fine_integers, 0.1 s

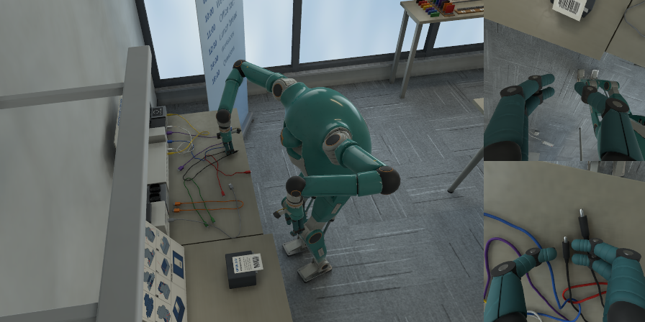R 340 -351 757, -3 -2 -100, 6 100 -2, 20, tips 0 -19 129, 12 18 131, -12 18 130. L 361 405 986, 1 -5 -100, 1 -100 5, 30, tips 0 24 145, 12 -23 146, -12 -23 146. Base. Camera 884 1300 2312, -26 -68 -69, -92 39 -5
34032,-35116,75705,-867,-31151,345,1974,0,-1908,12919,1152,1771,13057,-1152,1781,13036,36105,40456,98572,30911,101,104,3008,0,2429,14537,1152,-2285,14649,-1152,-2292,14635,0,0,0

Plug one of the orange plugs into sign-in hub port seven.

34063,-35134,75279,-825,-31175,319,1971,0,-1900,12921,1151,1759,13065,-1151,1826,13049,36102,40450,98562,30909,101,100,3001,0,2409,14533,1152,-2294,14643,-1152,-2362,14625,14,-17,2
